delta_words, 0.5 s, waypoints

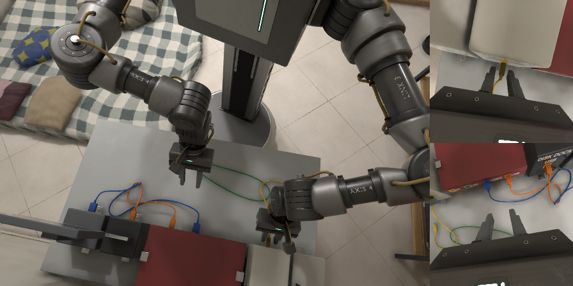R -70 739 155, -10 87 -49, -98 0 19, 35. L 163 825 3, -7 91 -41, -98 0 18, 25. Base. Camera 885, 0 94 35, 100 0 0

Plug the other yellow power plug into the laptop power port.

R left 23 away 4 tipaway 0 L right 26 up 41 away 44
